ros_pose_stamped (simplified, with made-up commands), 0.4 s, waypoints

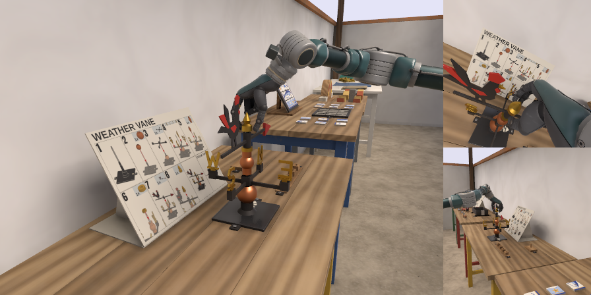R 720 -11 255, 7 19 -98, 95 -30 1, 33, tips 14 23 124, 24 70 125, 6 71 125, -10 40 59, -22 40 53. Base. Camera 571 777 429, 26 -92 -28, -96 -26 -2
pose: {position: {x: 0.7196, y: -0.0108, z: 0.2555}, orientation: {x: -0.802, y: -0.588, z: -0.086, w: 0.057}}
gripper: {position: 0.0326}
thumb: {thumb_x: 0.0142, thumb_y: 0.0229, thumb_z: 0.1243}
index: {index_x: 0.0238, index_y: 0.0703, index_z: 0.1253}
middle: {middle_x: 0.0063, middle_y: 0.0707, middle_z: 0.1253}
ring: {ring_x: -0.0095, ring_y: 0.0403, ring_z: 0.0586}
little: {little_x: -0.0217, little_y: 0.0398, little_z: 0.0528}
base: {forward: 0.0000, left: 0.0000, turn_left: 0.000}

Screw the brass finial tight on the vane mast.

pose: {position: {x: 0.7196, y: -0.0100, z: 0.2549}, orientation: {x: -0.527, y: -0.844, z: -0.055, w: 0.084}}
gripper: {position: 0.0363}
thumb: {thumb_x: 0.0147, thumb_y: 0.0200, thumb_z: 0.1243}
index: {index_x: 0.0239, index_y: 0.0729, index_z: 0.1252}
middle: {middle_x: 0.0063, middle_y: 0.0731, middle_z: 0.1253}
ring: {ring_x: -0.0095, ring_y: 0.0401, ring_z: 0.0653}
little: {little_x: -0.0209, little_y: 0.0391, little_z: 0.0560}
base: {forward: 0.0006, left: -0.0005, turn_left: 0.000}
